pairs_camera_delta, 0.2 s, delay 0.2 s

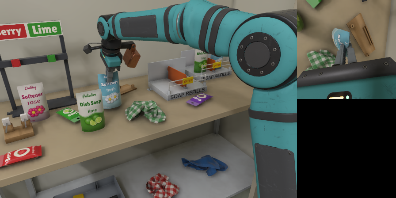R -163 -86 927, -16 73 66, -41 -66 63, 8. Base. Camera 457, -2 -90 -43

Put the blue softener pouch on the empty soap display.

position x=+35 y=-78 z=-16 rotation rx=+0.1 ry=+0.0 rz=+0.1 grip=+1 | base forward=+0 left=+0 turn_left=+0.0
